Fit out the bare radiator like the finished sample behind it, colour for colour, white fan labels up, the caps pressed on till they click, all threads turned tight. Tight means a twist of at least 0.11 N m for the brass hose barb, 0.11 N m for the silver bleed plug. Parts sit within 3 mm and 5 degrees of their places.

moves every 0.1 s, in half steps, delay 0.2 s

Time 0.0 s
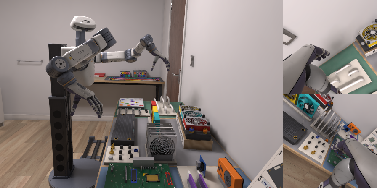C513 R439576465500600499600500504096t515488623i521606624m504606625r487607622l472604602e449499526 L532544629500600500400500496096t515512623i521394624m504394625r487393622l472396602e476526700

hold
R500496500 L500496500
R500488500e500488500 L500488500e500488500
R500476500e500474500 L500476500e500474500
R500464500e500462500 L498464500e500464500
R498456500e500458500 L498454500e500458500
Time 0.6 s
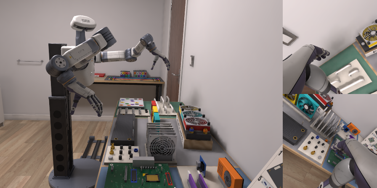C513 R439573465500600499600500504096t515488623i521606624m504606625r487607622l472604602e449496526 L532541629500600500400500496096t515512623i521394624m504394625r487393622l472396602e476523700

R500446500e500452502 L500446500e500450498
R500448500e500452502 L500448500e500450498
R500456500e500456500 L500456500e500456500
R500456500e500456500 L500456500e500456500
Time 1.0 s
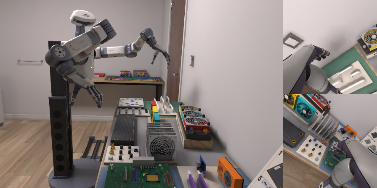C513 R439563465500600499600500504096t515488623i521606624m504606625r487607622l472604602e449486526 L532530629500600500400500496096t515512623i521394624m504394625r487393622l472396602e476513699

R500456500e500456500 L500456500e500456500
R500456500e500456500 L500456500e500456500
R500458500e500458500 L500458500e500458500
R500458500e500458500 L500460500e500460500
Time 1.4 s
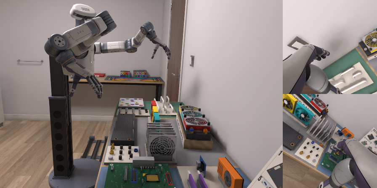C513 R439553465500600499600500504096t515488623i521606624m504606625r487607622l472604602e449476526 L532521629500600500400500496096t515512623i521394624m504394625r487393622l472396602e476503699

R500460500e500458500 L500460500e500460500
R500458500e500458500 L500458500e500458500
R500458500e500458500 L500458500e500458500
R500460500e500458500 L500460500e500458500
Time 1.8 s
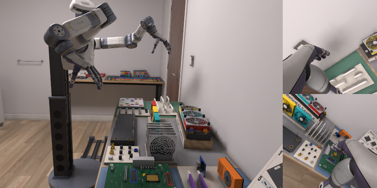C513 R439544465500600499600500504096t515488623i521606624m504606625r487607622l472604602e449467526 L532512629500600500400500496096t515512623i521394624m504394625r487393622l472396602e476494699

R500460500e500458500 L500460500e500458500
R500460500e500460500 L500460500e500460500
R500466500e500464498 L500466500e500464502
R500478500e500470496 L500478500e500472502
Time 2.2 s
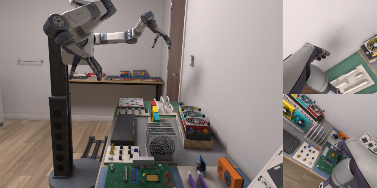C513 R439535465500600499600500504096t515488623i521606624m504606625r487607622l472604602e449458526 L532503629500600500400500496096t515512623i521394624m504394625r487393622l472396602e476485699

hold
hold
hold
hold
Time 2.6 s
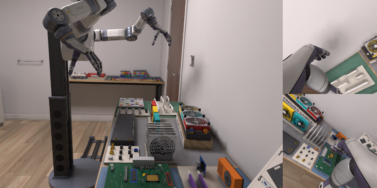C513 R439533465500600499600500504096t515488623i521606624m504606625r487607622l472604602e449455526 L532500629500600500400500496096t515512623i521394624m504394625r487393622l472396602e476482700

hold
hold
R500498500 L500498500 B500496497
B500487491
B500476484
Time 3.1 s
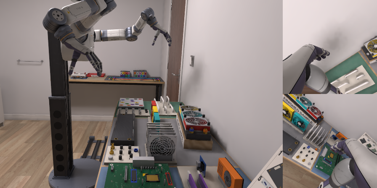C513 R439532465500600499600500504096t515488623i521606624m504606625r487607622l472604602e449455525 L532500629500600500400500496096t515512623i521394624m504394625r487393622l472396602e476482699

B500466477
B501458471
B503451466
B504443462
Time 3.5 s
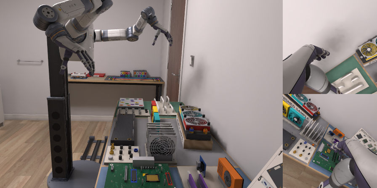C513 R430532450500600499600500498096t515488623i521606624m504606625r487607622l472604602e442455507 L532500609500600500400500502096t515512623i521394624m504394625r487393622l472396602e481482678

B505440459
B508437457
B511435455
B513434455
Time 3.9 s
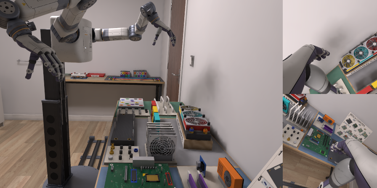C513 R409532419500600499599500486096t515488623i521606624m504606625r487607622l472604602e427455473 L529500564500600500401500514096t515512623i521394624m504394625r487393622l472396602e488482638

B514437456
B516440458
B517447462
B516453466
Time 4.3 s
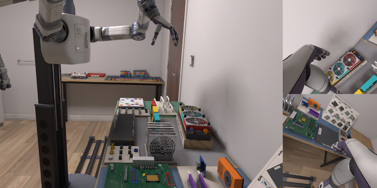C513 R385533387500600500596500472096t515488623i521606624m504606625r487607622l472604602e411455439 L524500514500600500404500528096t515512623i521394624m504394625r487393622l472396602e493482594

B514461471
B512470477
B509478483
B506487490
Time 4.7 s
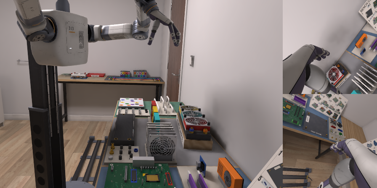C513 R367533366500600500593500463096t515488623i521606624m504606625r487607622l472604602e399455417 L518500479500600501407500537096t515512623i521394624m504394625r487393622l472396602e496482564

hold
hold
hold
hold
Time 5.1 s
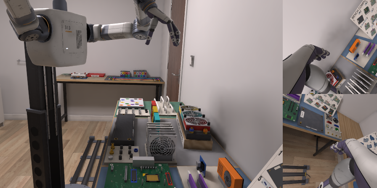C513 R362533361500600500592500461096t515488623i521606624m504606625r487607622l472604602e397455413 L516500470500600500408500539096t515512623i521394624m504394625r487393622l472396602e496482559

hold
hold
hold
hold
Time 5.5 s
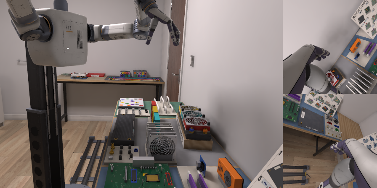C513 R363532362500600499592500461096t515488623i521606624m504606625r487607622l472604602e397455413 L516500471500600500408500539096t515512623i521394624m504394625r487393622l472396602e496482559

hold
hold
hold
hold
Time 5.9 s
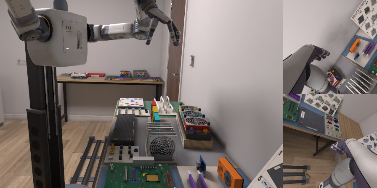C513 R363532362500600499592500461096t515488623i521606624m504606625r487607622l472604602e397455413 L516500471500600500408500539096t515512623i521394624m504394625r487393622l472396602e496482559

R498502500502500502500
R498502504504500504500
R496504510506502508500
R493504512510502512500
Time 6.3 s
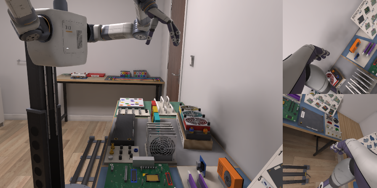C513 R362532362499600501592501461096t515488623i521606624m504606625r487607622l472604602e398455413 L516500471500600500408500539096t515512623i521394624m504394625r487393622l472396602e496482559

R491506514513502513500
R489508516515502515500
R485508519517504519500
R481508521519506525500e524516503
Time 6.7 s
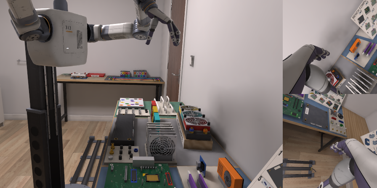C513 R360534365491599508591512460096t515488623i521606624m504606625r487607622l472604602e401457414 L516500471500600500408500539096t515512623i521394624m504394625r487393622l472396602e496482559

R479506525521506527500e528518505
R477504529521506531500e530522505
R471502529524508535500e532528505
R469498531524510539500e534530507
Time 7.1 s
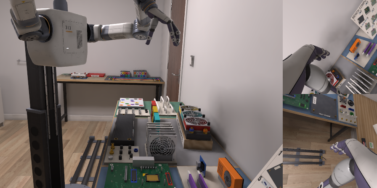C513 R356535371474594523585534460096t515488623i521606624m504606625r487607622l472604602e407461414 L516500471500600500408500539096t515512623i521394624m504394625r487393622l472396602e496482559

R467494531524510543500e536536506
R465490531524512547500e538544508
R465484531524512551500e538546510
R465476531522512557500e541554512
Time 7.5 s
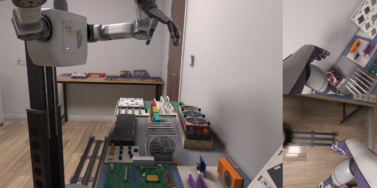C513 R348534378450576541567564462096t515488623i521606624m504606625r487607622l472604602e415469416 L516500471500600500408500539096t515512623i521394624m504394625r487393622l472396602e496482559

R467470529519512561500e541560514
R467464525517510565500e539560518
R471456521517508569500e535568519
R477448517513506574500e533572521
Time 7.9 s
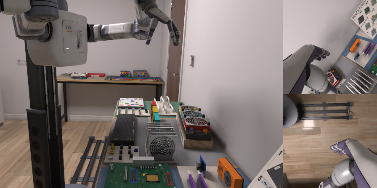C513 R339527386429542556530591469096t515488623i521606624m504606625r487607622l472604602e423481419 L516500471500600500408500539096t515512623i521394624m504394625r487393622l472396602e496482559

R484442511509504578500e531578527
R496440506507500580500e529586533
R508436498506494584500e524588535
R520438491504488584500e518590537
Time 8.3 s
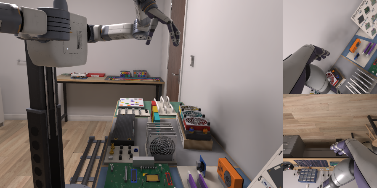C513 R334513389421494561475594477096t515488623i521606624m504606625r487607622l472604602e430498424 L516500471500600500408500539096t515512623i521394624m504394625r487393622l472396602e496482559

R533438483504482584500e510596542
R543446476505476582500e502600546
R545458470509472576500e492600546
R539468468517470563500
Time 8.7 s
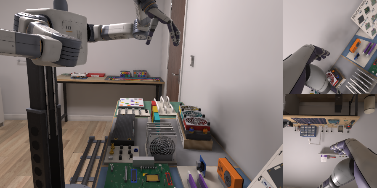C513 R340498386434446553427563473096t515488623i521606624m504606625r487607622l472604602e432518433 L516500471500600500408500539096t515512623i521394624m504394625r487393622l472396602e496482559

R525476469528474549500e466596541
R511480472536480539500e454594538
R505480470541486534500e443590536
R509480468544488536500e435586537
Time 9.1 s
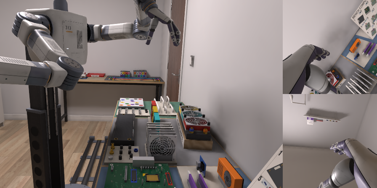C513 R349490379456416531413532463096t515488623i521606624m504606625r487607622l472604602e425538442 L516500471500600500408500539096t515512623i521394624m504394625r487393622l472396602e496482559

R521482467546488538500e430580539
R533484467546488540500e422576543
R547488466544490544500e414568544
R561492467542490548500e408560542
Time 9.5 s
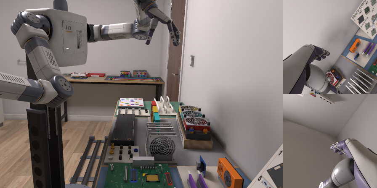C513 R353485370480402498409520463096t515488623i521606624m504606625r487607622l472604602e410556450 L516500471500600500408500539096t515512623i521394624m504394625r487393622l472396602e496482559

R577500471540490552500e402554542
R589512474538490556500e398544540
R599528480537490561500e394536541
R606546488535490563500e390528543
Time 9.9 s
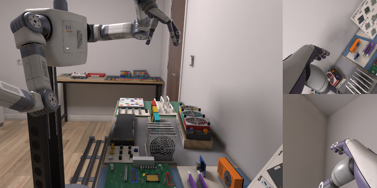C513 R369485363517407468409497459096t515488623i521606624m504606625r487607622l472604602e390567459 L516500471500600500408500539096t515512623i521394624m504394625r487393622l472396602e496482559

R610566497533488567500e388518543
R612584509531484569500e386508543
R617606525527482569500e384498539
R620628543521478565500e381486535
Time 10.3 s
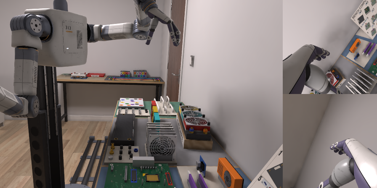C513 R394498360559436451422468447096t515488623i521606624m504606625r487607622l472604602e366571468 L516500471500600500408500539096t515512623i521394624m504394625r487393622l472396602e496482559

R627646565517470563500e385476525
R642646588513462560500e404470508
R665608605504456550500e445476478
R689548614494450540500
